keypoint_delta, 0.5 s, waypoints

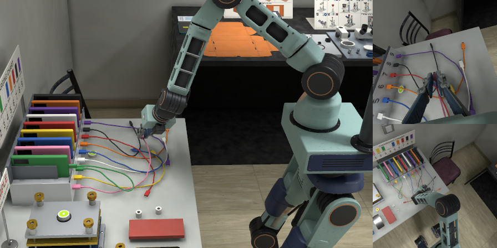R -113 971 1484, -35 77 53, 93 21 31, 12. Base. Camera 1041, 2 53 85, 100 -4 0

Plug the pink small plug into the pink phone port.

R499430512510535427486532421 B500500500
